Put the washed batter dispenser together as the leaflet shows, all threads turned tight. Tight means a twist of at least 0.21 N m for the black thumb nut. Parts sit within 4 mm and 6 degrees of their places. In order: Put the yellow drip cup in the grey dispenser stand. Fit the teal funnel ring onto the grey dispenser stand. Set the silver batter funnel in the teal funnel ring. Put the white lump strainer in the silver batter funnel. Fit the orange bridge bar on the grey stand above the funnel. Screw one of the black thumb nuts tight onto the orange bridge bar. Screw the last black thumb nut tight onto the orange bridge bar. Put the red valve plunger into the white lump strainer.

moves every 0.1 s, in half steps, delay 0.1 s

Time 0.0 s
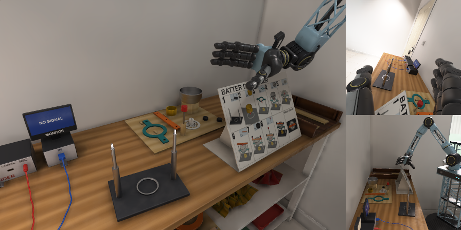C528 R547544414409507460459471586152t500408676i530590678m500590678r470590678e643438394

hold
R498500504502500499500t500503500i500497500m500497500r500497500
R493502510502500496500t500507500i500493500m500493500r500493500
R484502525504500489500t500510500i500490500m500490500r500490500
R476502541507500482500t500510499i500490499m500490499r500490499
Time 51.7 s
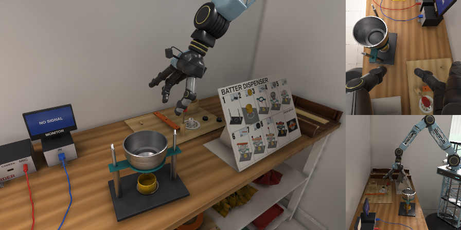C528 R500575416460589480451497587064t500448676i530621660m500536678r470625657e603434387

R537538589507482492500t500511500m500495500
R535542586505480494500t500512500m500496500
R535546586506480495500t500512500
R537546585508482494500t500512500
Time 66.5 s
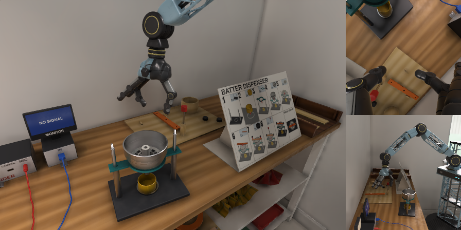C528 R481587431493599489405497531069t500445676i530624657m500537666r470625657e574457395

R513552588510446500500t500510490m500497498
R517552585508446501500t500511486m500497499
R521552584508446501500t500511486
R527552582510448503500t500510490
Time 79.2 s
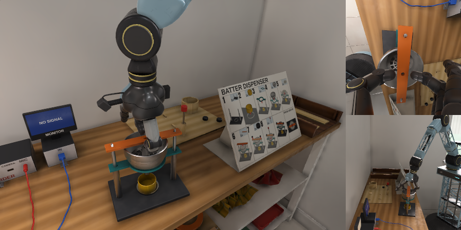C528 R480581368496599517458483589034t500469658i530613666m500527661r470609669e561428338

R500490500i500507494r500514489
R502480503i500504496r500511491
R505470506i500503497
R510464513i500505496
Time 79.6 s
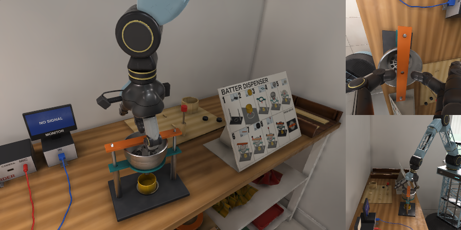C528 R480578368496599517458483589033t500471658i530620661m500527661r470622660e563426338

R513464518
R510470517
R508480514i500504496
R504490509
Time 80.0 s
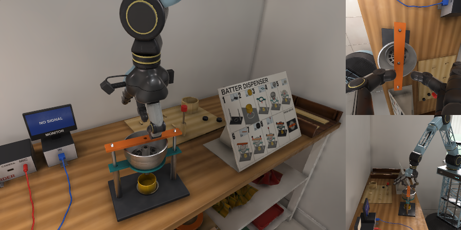C528 R482571371496599517458483589033t500471658i530622659m500527661r470624657e567424338

R502496503i500503497
Ri500504496
hold
hold
Rt500498503m500502502
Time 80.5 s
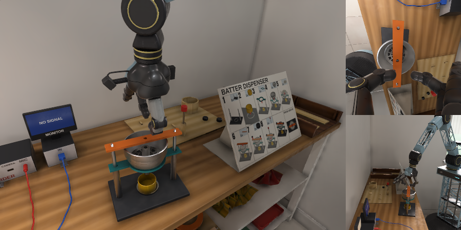C528 R483570372496599517458483589033t500471658i530622660m500527661r470624657e568423338

Rt500485512i500505496m500515512
Rt500463520m500539519
Rt500449516i500503497m500548515
Rt500455507m500541506
Ri500499500m500528498
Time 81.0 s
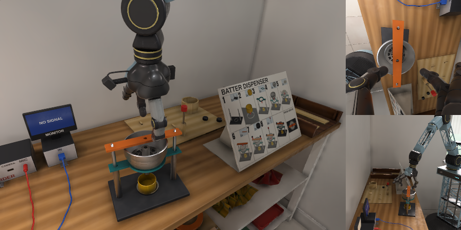C528 R483570372496599517458483589117t500430679i530625656m500571680r470624657e568423338

Rt500484497
hold
Ri500501500
R502498503t500502499m500496500
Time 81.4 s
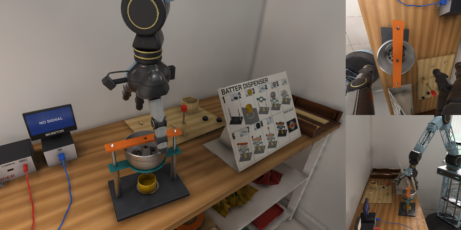C528 R483570372496599517458483589152t500409677i530624657m500590678r470624657e568423338

R507496510500498500500t500507499m500492500
R515490524500492500500t500509499m500490500
R525484539500486500500t500510499m500490500
R536484558497482500500t500509500m500490500
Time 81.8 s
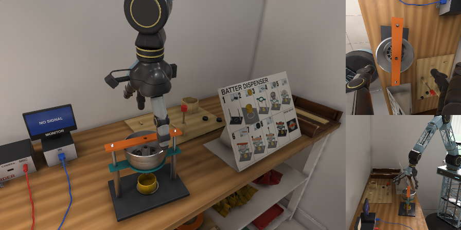C528 R485569376496599517454483587141t500416676i530625657m500581678r470624657e572422340

R544486575497474500500t500508500m500490500e546492548
R547494589496470498500t500507500m500490500
R548504597495468496500t500506500m500489500
R541516597495468496500t500507500m500489500
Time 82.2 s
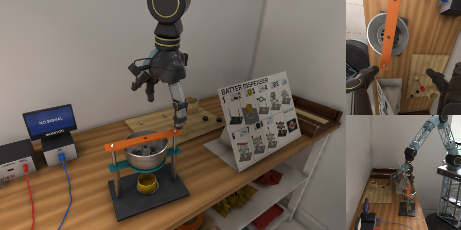C528 R494566392494599513438486577119t500426676i530625657m500568678r470624657e580421351

R536524598496468498500t500507500m500489500
R535532596496470498500t500508499m500489500
R534536595496470498500t500508499m500488500
R534540595498470497500t500509500m500488500e519540581
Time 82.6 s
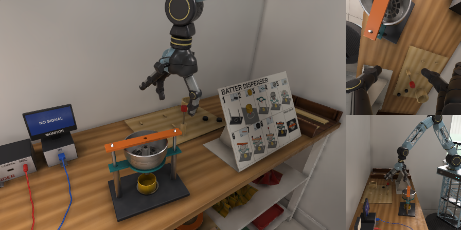C528 R501571410494599509423489563100t500432676i530625657m500556678r470624657e583426363

R534540595498472497500t500509500m500488500
R535542594498472497500t500509500m500489500
R536544591498470497500t500509500m500489500
R537544589499470498500t500509500m500488500
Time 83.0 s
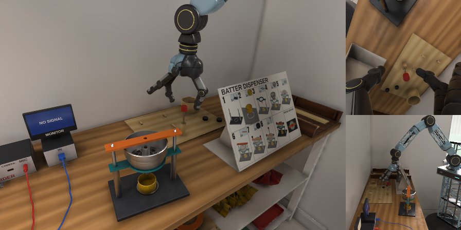C528 R510581433495600504409494542073t500443676i530625657m500540678r470624657e588437384

R541544587499470498500t500510500m500495500
R547544585500468497500t500511500m500495500
R547546582500466497500t500512500m500497500
R552546579500466497500t500512500e537554562
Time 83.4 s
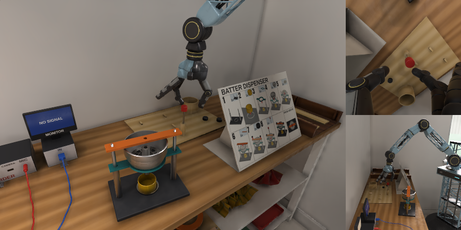C528 R519591452497600502402496519054t500455676i530625657m500532678r470624657e594448398

R556548578500466497500t500512500
R558548577500464497500t500503499i500499501m500493498
R556550571500462497500t500501500i500499500m500499500
R550546563499466498500t500503500m500501500
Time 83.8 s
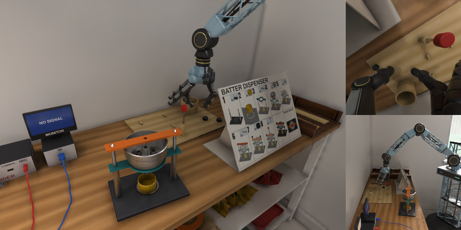C528 R531602468499600501400499492039t500465676i530625657m500527677r470624657e602461410

R541540551500470500500t500505499m500496499
R531530537502478499500t500511497i500499500m500485495r500496503
R520520523502486499500t500502500i500505495m500502501r500500499
R511512512500492500500i500509492m500507502
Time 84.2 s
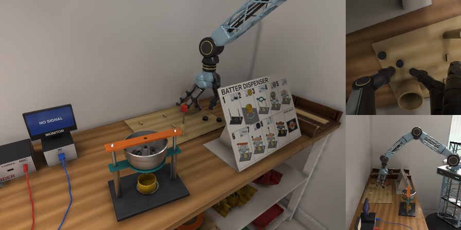C528 R539609478500600500404500473030t500469675i530618663m500522676r470623658e606467415

Rr500503497
Ri500505496r500502499
Ri500501498
hold
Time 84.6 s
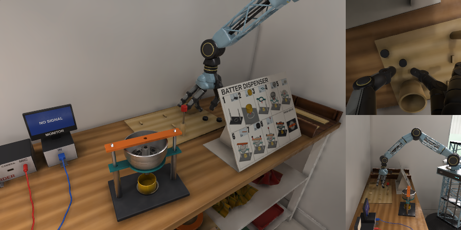C528 R540611479500600500405500470036t500469676i530625657m500529678r470626656e608469417

Ri500501499
hold
hold
R500508500
R500518500
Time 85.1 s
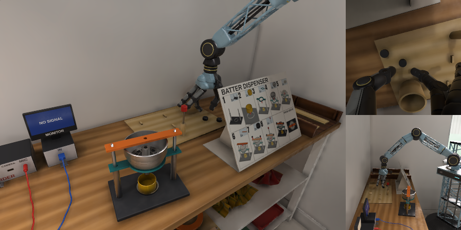C528 R540611479500600500405500470037t500469676i530625656m500529678r470625657e607469417

R502530499
R502538499
R502538499
R500532500
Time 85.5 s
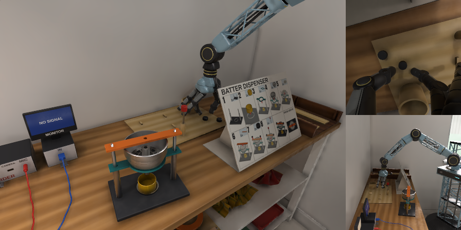C528 R541618479500600500405500470037t500469676i530625656m500529678r470625657e606474419

R502524499
R500520497
R499510498
hold
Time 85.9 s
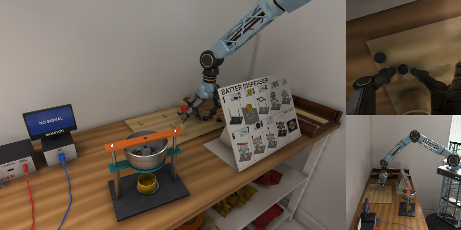C528 R541622479500600500405500470036t500469676i530625656m500529678r470625657e605476419

Rt500499500
R500502500
hold
R500504497
R500506497
Rt500499501
R500506497500500500500
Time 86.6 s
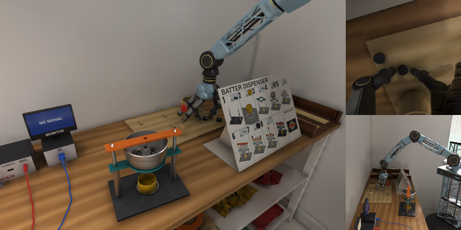C528 R541622479500600500405500470037t500469675i530625656m500529678r470625657e605476419

Rm500501500
hold
Rt500501500m500499500
R499502498501500502500t500504500m500496500
R500500500e507502502
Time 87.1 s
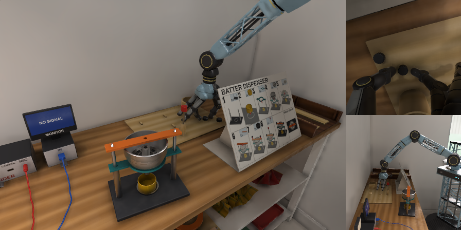C528 R541622479500600501405501470037t500469676i530625656m500529678r470625657e604475419

Rt500505500m500495500e508504504
Rt500505500m500496500
R497500500t500504500m500496500
R497498500t500505500m500496500
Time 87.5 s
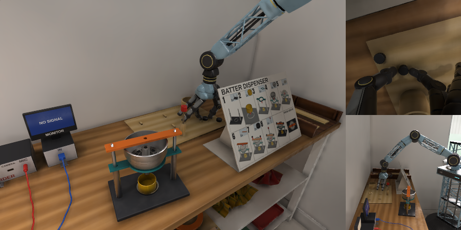C528 R541622479500600501405501470027t500473676i530625656m500523678r470625657e605476419

R498490501t500502500m500495500
R500480500t500504499i500498502m500493498r500499501
R500460500t500508497i500493506m500486495r500495504
R502440499500496500500t500513495i500493506m500480491r500491507
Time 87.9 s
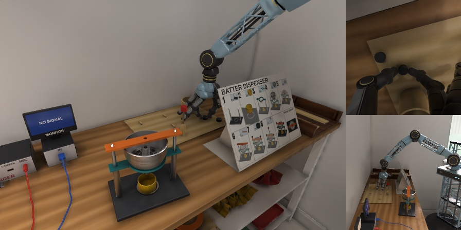C528 R540620479500600501405500470024t500475676i530625657m500522679r470625657e606474419

R500420497500484500500i500492506m500481492r500492506
R498406494499472498500t500514495i500492506m500480492r500492506
R492398486499462498500i500492506r500492505
R488396477499458498500i500492505r500492505e528450474
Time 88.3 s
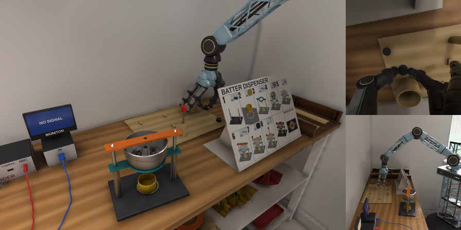C528 R540604478500600501409500459021t500476675i530615664m500520677r470615665e609465415

R481402462499456498500i500492505r500492505e524450472
R473410445498456497500i500492505r500492505e516452468
R466426428498454497500i500492505r500492505
R462442416499450498500i500492504r500491504
